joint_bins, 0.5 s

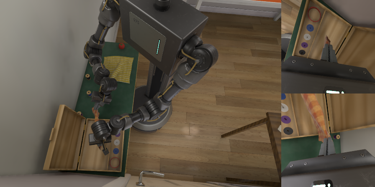R joints 29 15 -64 111 -12 -98 22, 483 -65 186, 59 -8 -80, 63 -58 52, 2. L joints 28 -5 -16 85 -2 -99 74, 607 120 189, 26 -2 -97, 79 -56 22, 2. Torso joints 905. Base. Camera 558 354 1155, -32 -27 -91, -70 72 3

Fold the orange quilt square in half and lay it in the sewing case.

128 128 128 128 128 128 128 11 128 128 128 129 128 127 128 0 128 128 128 129
